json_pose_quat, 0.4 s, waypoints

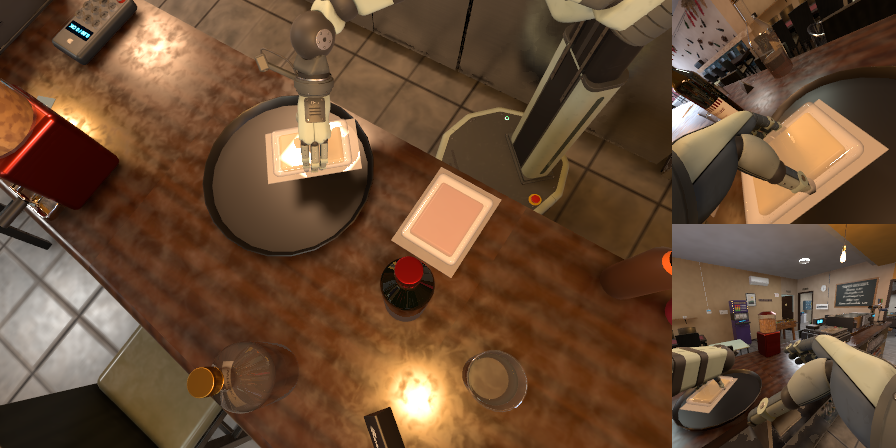R 416 -39 314, 41 74 -52, 91 -30 29, 81, tips 13 -10 103, 18 89 104, 3 90 105, -11 90 102. L 654 270 87, 24 -1 -97, -5 -100 0, 70, tips 11 3 105, 17 -80 106, 4 -80 105, -10 -80 103. Camera 563 659 767, 9 -32 -94, -98 16 -14
{"right": {"position": [0.416, -0.039, 0.314], "rotation": [0.172, -0.665, -0.566, -0.456], "gripper": 0.081, "thumb": [0.013, -0.010, 0.103], "index": [0.018, 0.089, 0.104], "middle": [0.003, 0.090, 0.105], "ring": [-0.011, 0.090, 0.102]}, "left": {"position": [0.654, 0.270, 0.087], "rotation": [0.004, 0.992, -0.024, 0.120], "gripper": 0.070, "thumb": [0.011, 0.003, 0.105], "index": [0.017, -0.080, 0.106], "middle": [0.004, -0.080, 0.105], "ring": [-0.010, -0.080, 0.103]}}

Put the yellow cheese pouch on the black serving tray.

{"right": {"rotation": [0.171, -0.664, -0.566, -0.457]}, "left": {"position": [0.709, 0.223, 0.053], "rotation": [0.018, 0.984, -0.129, 0.124], "gripper": 0.055, "thumb": [0.012, -0.040, 0.102], "index": [0.017, -0.058, 0.106], "middle": [0.003, -0.065, 0.104], "ring": [-0.010, -0.072, 0.103]}}
